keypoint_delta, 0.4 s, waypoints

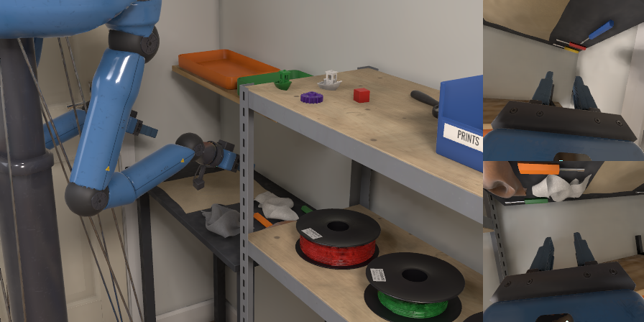R 5 709 1793, 62 47 62, -71 0 71, 40. L -300 709 2096, 62 47 62, -71 0 71, 40. Base. Camera 899, 0 36 93, 100 0 0

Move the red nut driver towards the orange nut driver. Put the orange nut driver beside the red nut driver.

R500526500 L500526500
